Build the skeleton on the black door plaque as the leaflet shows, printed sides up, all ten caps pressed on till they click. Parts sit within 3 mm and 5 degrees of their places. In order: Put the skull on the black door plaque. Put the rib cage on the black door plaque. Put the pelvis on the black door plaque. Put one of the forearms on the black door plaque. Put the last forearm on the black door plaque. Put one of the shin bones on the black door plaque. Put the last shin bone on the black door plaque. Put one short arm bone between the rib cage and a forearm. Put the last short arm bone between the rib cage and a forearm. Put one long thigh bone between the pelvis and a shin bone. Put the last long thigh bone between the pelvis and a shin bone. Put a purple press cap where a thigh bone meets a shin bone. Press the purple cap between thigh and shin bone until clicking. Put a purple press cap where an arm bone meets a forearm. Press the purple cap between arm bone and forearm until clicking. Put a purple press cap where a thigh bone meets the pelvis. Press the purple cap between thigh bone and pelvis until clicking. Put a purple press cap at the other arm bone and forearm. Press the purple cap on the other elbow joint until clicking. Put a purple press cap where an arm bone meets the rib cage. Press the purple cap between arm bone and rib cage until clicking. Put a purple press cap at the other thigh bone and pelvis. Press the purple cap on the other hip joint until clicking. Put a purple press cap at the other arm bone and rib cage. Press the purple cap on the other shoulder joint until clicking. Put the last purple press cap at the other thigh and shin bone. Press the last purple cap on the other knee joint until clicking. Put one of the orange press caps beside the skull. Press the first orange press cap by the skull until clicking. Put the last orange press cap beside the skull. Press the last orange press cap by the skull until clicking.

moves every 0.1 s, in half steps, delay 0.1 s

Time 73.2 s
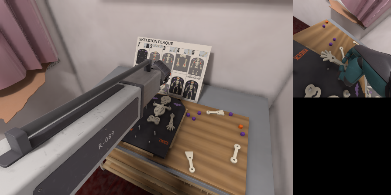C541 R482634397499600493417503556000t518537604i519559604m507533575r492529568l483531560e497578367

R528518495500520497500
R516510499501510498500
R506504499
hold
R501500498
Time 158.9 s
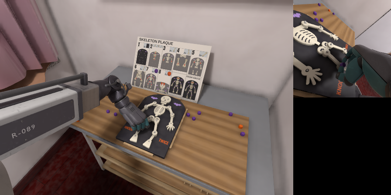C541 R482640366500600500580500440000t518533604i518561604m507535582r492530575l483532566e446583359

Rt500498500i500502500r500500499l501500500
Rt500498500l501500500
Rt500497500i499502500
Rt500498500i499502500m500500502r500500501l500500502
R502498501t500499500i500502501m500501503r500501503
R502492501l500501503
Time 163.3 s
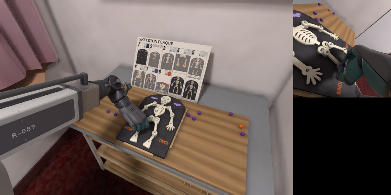C541 R481640366500600500580500440001t518533604i518562605m507536586r492531578l482532570e446583359

Rt500501499i501495498m500499498r500499497l501499498
Rm500498496r500499496l501499496
R502498501t500502499m500498496r500499496
R502496501m500498496r500499496l501499496
R500496500m500498496r500499496l501499496
R501496498i501496498m500499496r500499496
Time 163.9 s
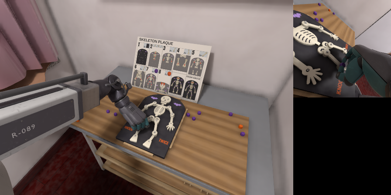C541 R481640366500600500580500440000t518534604i519561605m507533582r492530573l483531565e446582359

Rr500499496l501500498
Rm500500497
Rt500502499i500495498r500500497l501501499
Rm500500498
R499492502500498500500t500501499i500498499r500500499
R497480505500496500500t500500499i501500500m500500501r500500501l500499501
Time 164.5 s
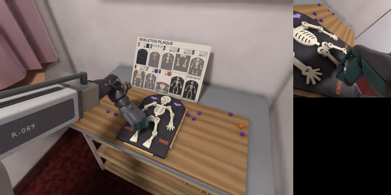C541 R481639366500600500580500440000t518534604i519560605m507533577r492529569l483531561e446582359

R484476516500490500500t500499500i500501500
R469482529500480500500t500497501i500503501m500500502r500500502l500500502
R447490546500466500500t500494502i499506501m500502505r500501503l500501505
R427496564500452500500t500494500i499507500m500502507r499501503l500501505
R415506574500444500500t500497500i499505500m499503507r499501503l500501505
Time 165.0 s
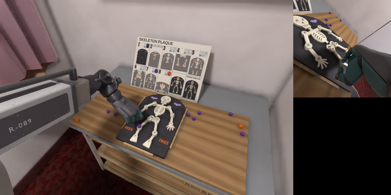C541 R472635374500600500590500457004t518530604i518564605m507534580r492530573l483531564e438578360

R412522577500442503500r499501503l500501505
R420532570500448503500r500501503l500501502
R435532557502458501500m500501501r500501502l500501502
R456524537502470501500l500501502
R478514521502482501500m500500501
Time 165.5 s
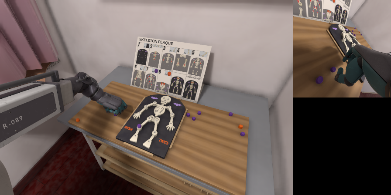C541 R452641391501600499600499500009t518528604i518568605m506536586r491531578l482532569e420582365

R493508510
R500504503500498503500
Rl500500501
hold
hold
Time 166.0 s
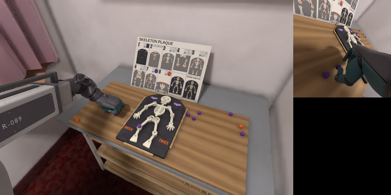C541 R450642393500600499600500506009t518528604i518568605m506536587r491532578l482532570e418584365

hold
R500510500
R500520500502500501500
R501526498
R503524500t500502500i500498500
R503520500t500505500i501495500
